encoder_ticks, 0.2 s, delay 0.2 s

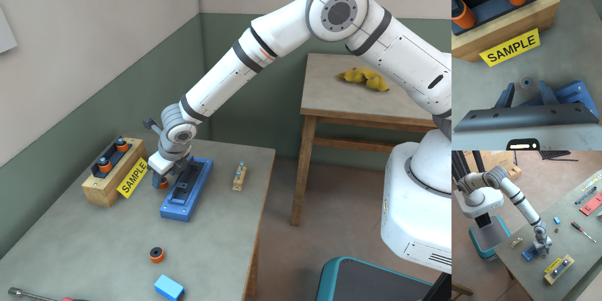R joints -23 50 84 -27 28 -126, 723 230 37, 40 -7 -91, -16 -99 0, 52. Torso joints 514. Camera 289 716 599, 35 -71 -61, -91 -42 -4
1786,2619,3002,1738,2369,617,52,514

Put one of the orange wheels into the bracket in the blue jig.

1790,2644,2983,1736,2363,616,38,514
